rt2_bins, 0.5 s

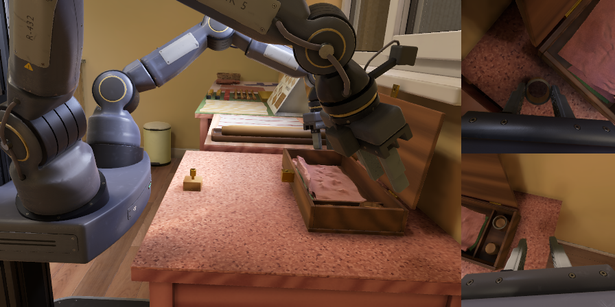R 600 -300 149, 55 20 -81, 34 -94 0, 37. L 654 218 32, 16 -21 -97, -80 -60 0, 42. Base. Camera 374 -779 314, 1 96 -28, 100 1 4

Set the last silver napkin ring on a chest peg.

0 128 128 128 128 128 128 169 128 127 161 128 128 128 181 128 128 128
